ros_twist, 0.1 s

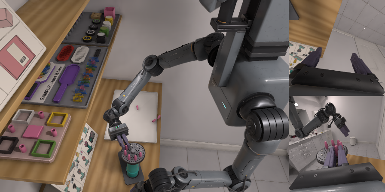R 487 7 214, -32 95 0, 95 32 0, 13. L 478 301 204, 47 6 -88, -2 100 6, 94. Base. Camera 515 698 1175, -11 -73 -67, -99 12 4

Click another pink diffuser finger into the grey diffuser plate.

right_twist: {linear: {x: 0.000, y: 0.000, z: 0.000}, angular: {x: 0.00, y: 0.00, z: 0.00}}
right_gripper: {position: 0.000}
left_twist: {linear: {x: 0.000, y: 0.000, z: 0.000}, angular: {x: 0.00, y: 0.00, z: 0.00}}
left_gripper: {position: 0.094}
cmd_vel: {linear: {x: 0.000, y: 0.000}, angular: {z: 0.00}}
